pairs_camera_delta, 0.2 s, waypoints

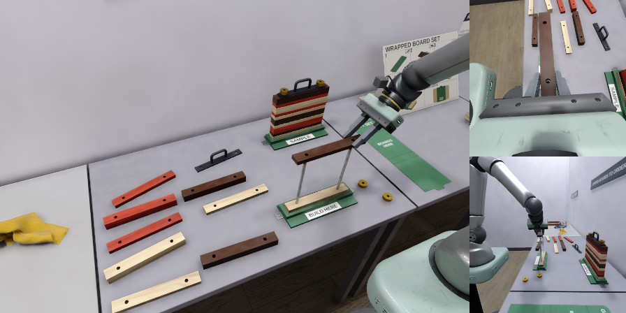R 324 -48 841, -64 71 29, -39 -62 68, 30. Camera 777, -1 -74 -68

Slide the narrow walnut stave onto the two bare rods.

position x=+0 y=+2 z=+2 rotation rx=+0.7 ry=+0.0 rz=-0.1 grip=-30
